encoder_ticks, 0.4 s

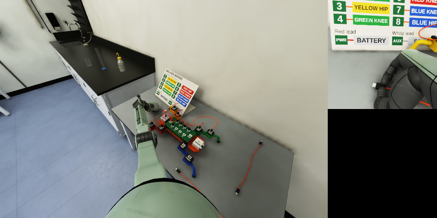R joints -16 48 42 -39 -67 109, 882 111 -2, 47 16 -87, 27 -96 -3, 0, tips 22 41 128, 25 68 130, 8 53 86, -13 49 76. Torso joints 552. Base. Head 0 44. Camera 112 0 736, 72 0 -69, 0 -100 0
1862,2598,2527,1599,1285,3290,0,22,41,128,25,68,130,8,53,86,-13,49,76,552,0,0,2048,2048,2548

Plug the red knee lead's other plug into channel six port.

1864,2571,2644,1622,1216,3210,1,23,46,126,26,62,128,8,53,80,-13,49,72,552,0,0,2048,2048,2548
